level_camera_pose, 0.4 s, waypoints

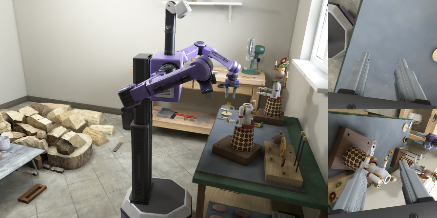R 210 323 1152, 29 63 72, -14 -71 69, 50. L 486 537 1782, -1 100 -1, 100 1 -10, 40. Base. Camera 750, 1 34 94, 100 -3 0
R552581538529563572486429569050 L622634695499600499600501490040 B500500500

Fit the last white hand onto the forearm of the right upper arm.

L628641719488599502583509556040
